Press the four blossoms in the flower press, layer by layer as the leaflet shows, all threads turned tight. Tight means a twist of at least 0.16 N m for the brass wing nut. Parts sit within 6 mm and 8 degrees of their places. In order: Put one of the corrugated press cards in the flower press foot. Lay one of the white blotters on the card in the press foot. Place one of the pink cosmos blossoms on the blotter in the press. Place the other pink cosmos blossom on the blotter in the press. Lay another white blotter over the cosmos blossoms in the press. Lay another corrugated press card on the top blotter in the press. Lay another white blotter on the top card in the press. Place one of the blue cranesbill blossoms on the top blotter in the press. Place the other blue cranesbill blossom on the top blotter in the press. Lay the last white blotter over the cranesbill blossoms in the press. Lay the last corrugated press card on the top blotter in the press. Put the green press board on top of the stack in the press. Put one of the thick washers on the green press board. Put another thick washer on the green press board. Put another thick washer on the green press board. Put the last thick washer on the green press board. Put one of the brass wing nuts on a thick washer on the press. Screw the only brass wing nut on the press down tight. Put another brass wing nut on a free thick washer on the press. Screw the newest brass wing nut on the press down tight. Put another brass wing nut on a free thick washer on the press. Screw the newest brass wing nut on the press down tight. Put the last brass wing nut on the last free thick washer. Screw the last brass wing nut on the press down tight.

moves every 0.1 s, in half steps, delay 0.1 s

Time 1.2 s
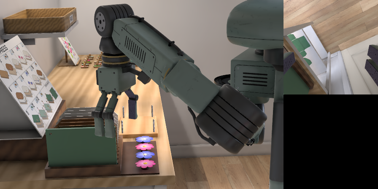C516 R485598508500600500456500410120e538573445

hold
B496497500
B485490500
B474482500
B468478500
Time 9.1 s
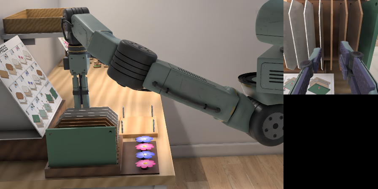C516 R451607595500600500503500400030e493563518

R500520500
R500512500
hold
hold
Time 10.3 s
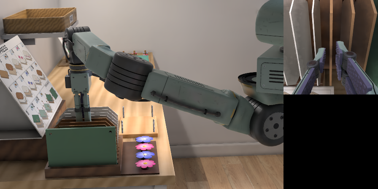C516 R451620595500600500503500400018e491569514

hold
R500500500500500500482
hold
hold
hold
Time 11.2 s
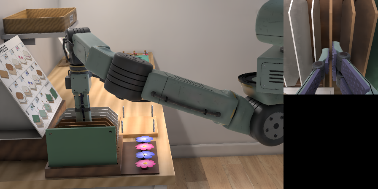C516 R451621595500600500503500400003e491570514

R500478500
R501456498
R504432498501500503500
R509416497501500506500
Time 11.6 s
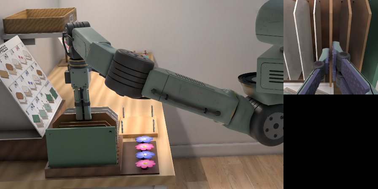C516 R451615594500600500503500400003e491568515

R518404491502500508500e518468495
R526400486501498513500e522468486
R532402488503496517500e518472484
R538402494505494518500e517474485
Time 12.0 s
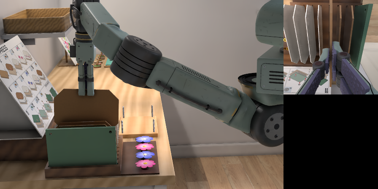C516 R455594592492600501504502400003e495561513

R544416510511486520500e516478487
R549440528517478521500e507490493
R549474553525470520500e499504497
R549506570532464517500e486522507
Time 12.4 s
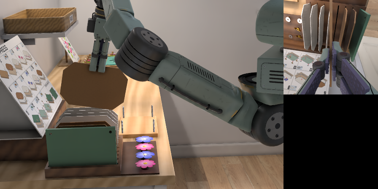C516 R465578596476597509515513402003e498556510

R550526580535460516500e480528515
R549532584535460516500e474534528
R549532584536460515500e477526540
R547532580536460515500e477528552
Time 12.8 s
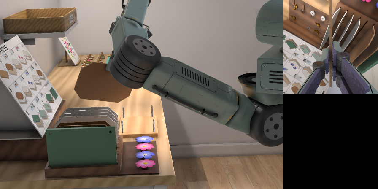C516 R476583613459589523538539416003e495561514

R547532580535458516500e484516562
R549532581535460516500e496496570
R549536581534460518500e498500588
R548540579533460520500e499514608
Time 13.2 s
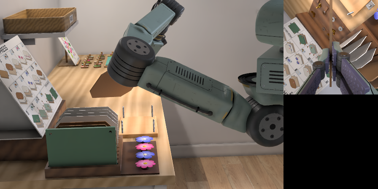C516 R486590630441576529553563443003e492563527

R545550576528462519500e510512620
R543558575523464520500e525504626
R543564573519464522500e535508633
R540568569514466522500e550508633
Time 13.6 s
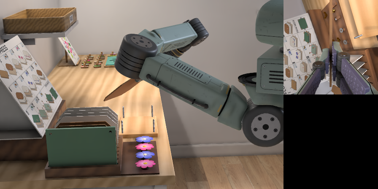C516 R496603649421558521553581475003e496566560

R537570566511466522500
R535566562511468522500
R534562557511472520500e563542610
R530556549509474516500e568528592
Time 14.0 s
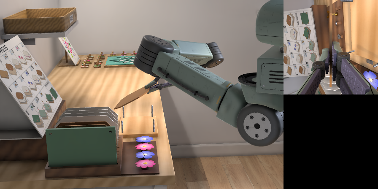C516 R503616661411545507544589492003e506570580

R521540536507482512500e560510565
R513524523504490508500e542502538
R505510511503496502500
hold
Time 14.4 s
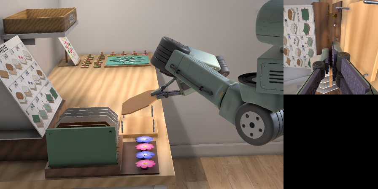C516 R507624668407537498537593501003e518574596

hold
hold
R498516499499500504500
R498532499500500507500
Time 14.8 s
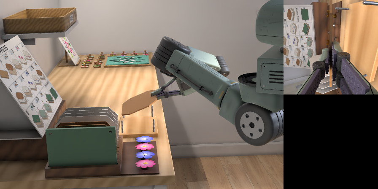C516 R507625668407537498537593501003e518575596

R497544501500500507500e510514514
R497546501500500507500e518506517
R498546499499500509500e518510517
R500546500499502509500e510524517
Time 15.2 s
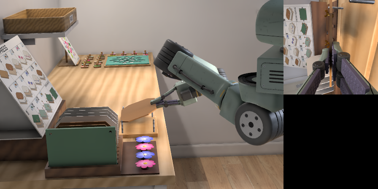C516 R507634668405530498530595501003e521578600

R500540500500500510500
R500530500500500510500
R500526500500500510500
R500524500500500510500
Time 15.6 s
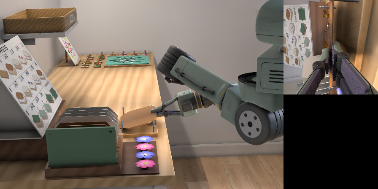C516 R506641668403524498524597501003e523582602

R500522500499500512500
R500518500500500510500e515512513
R500512500
R500504500499500502500
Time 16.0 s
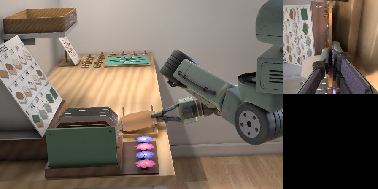C516 R507645668401517498517599501003e525586605

hold
hold
R500500500500500500510
R500500500500500500507
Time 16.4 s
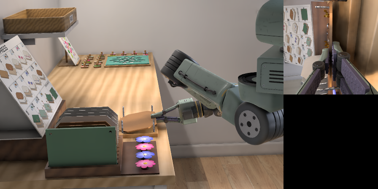C516 R506645668401517498517599500003e526586605

hold
hold
hold
hold
R519496501e515488506
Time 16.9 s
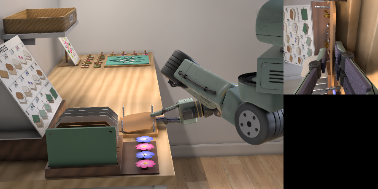C516 R506645668401517498517599500013e526586605

R536492500500500500505e528482512
R546488500499502497500e531476511
R537486496496504495500e518472502
R506480487489512488500e487454479
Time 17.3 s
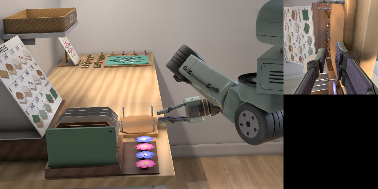C516 R514644668402518499518598500018e530583607

R473474479484520482500
R448464470476528474500
R440458464471534468500e404430389
R435456461469536464500e386458365
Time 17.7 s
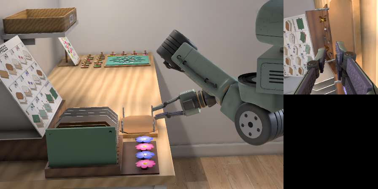C516 R508637663406533511530594482018e523570598

R433458459469538464500e386488355
R433456459468538466500e397510353
R435456461469538467500e409534356
R430460460472540466500e425552365
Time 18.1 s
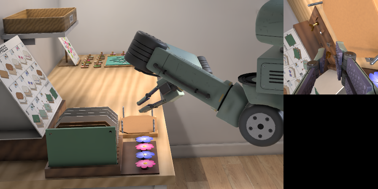C516 R494628655423559524544576452018e500565568

R427462458472540466500e448540380
R430462457471540468500e471520403
R430462457469540467500
R431466456469540467500
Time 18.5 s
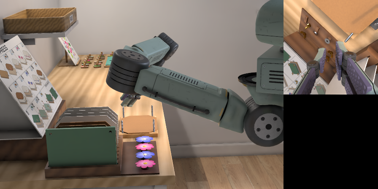C516 R478619644452584528540549422018e488573539

R429466452468540469500
R428466449468540469500
R430468450470538470500
R432472451470538473500
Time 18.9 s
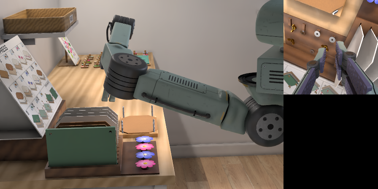C516 R465612635478596519526524407018e488574536

R435476453471536475500
R448486462476528481500
R463498472483520486500
R480512484488512492500
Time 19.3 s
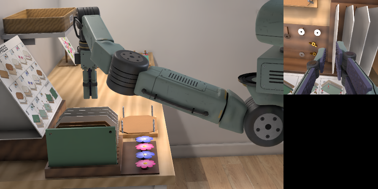C516 R452608625499600503504503400018e489574546

R490522493
R497518498
hold
hold
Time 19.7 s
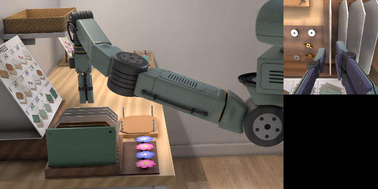C516 R450611624500600500502500400018e489576547

hold
R500512500
R500524500
R500532500
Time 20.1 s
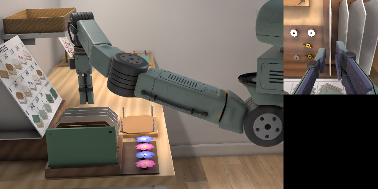C516 R450613624500600500502500400018e488576546

R500534500
R500530500
R500522500
R500512500
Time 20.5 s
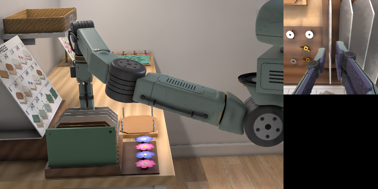C516 R450619624500600500503500400018e487579545

hold
hold
R500500500500500500482
hold
hold
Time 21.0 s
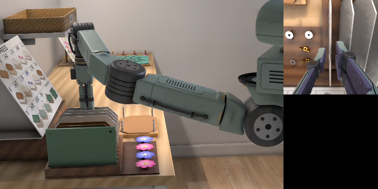C516 R450620624500600500503500400017e487580544

hold
hold
hold
hold
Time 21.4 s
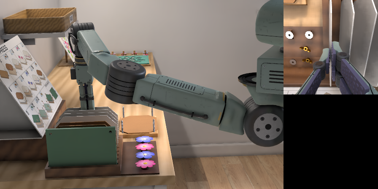C516 R450620624500600500503500400001e487580544

hold
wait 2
R500478500
R502454501
R507438504502494504500
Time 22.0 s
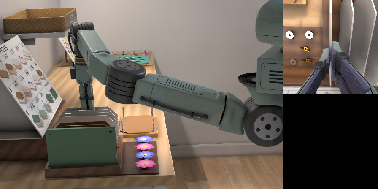C516 R450618624500600500503500400001e488578545

R512436511506488509500
R525452520512478518500
R536468529519468525500e505468460
R543476536524460529500e508468457
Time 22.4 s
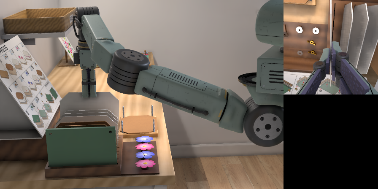C516 R454606628490599506514507401001e489571541

R545480538527460528500e503484471
R547486541526460530500e500498486
R548496543527460531500e495512504
R552506545527460531500e495518518
